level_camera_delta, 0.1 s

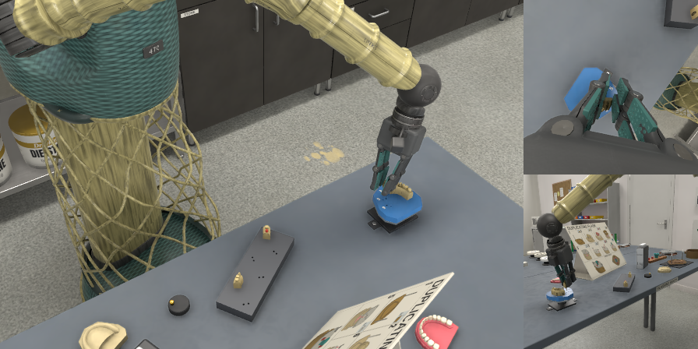R 269 898 907, -19 95 -24, -78 0 63, 15. Base. Camera 1951, 0 69 72, 100 0 0

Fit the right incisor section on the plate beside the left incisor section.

R501504503499499500494 B500500500
